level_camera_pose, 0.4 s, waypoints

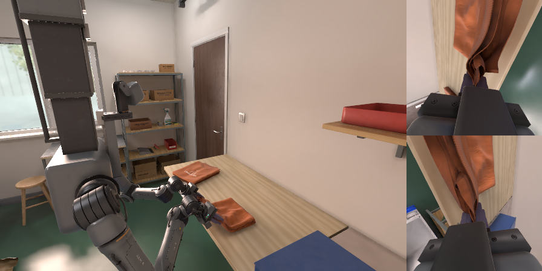R 70 689 848, 66 67 33, 60 -74 29, 11. L -25 690 1041, 67 67 33, -60 74 -29, 11. Base. Camera 1587, 0 27 96, 100 2 0
R518672462566567533560426529011 L494672510567567533440574471011 B500500500

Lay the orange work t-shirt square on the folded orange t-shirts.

R521669464555579527571438535006 L498669512556579527429562465006
